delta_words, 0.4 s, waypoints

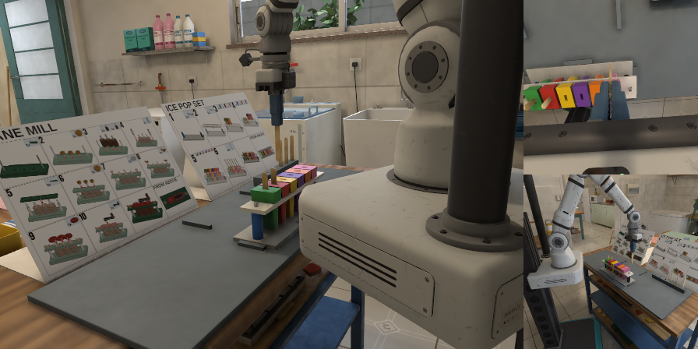R 30 128 953, -1 100 1, 51 -1 86, 2. Base. Camera 1171, -1 26 96, 100 5 0

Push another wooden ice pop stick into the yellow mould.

R right 3 up 5 near 129 tipnear 1 tipright 1 close 2 B500500500
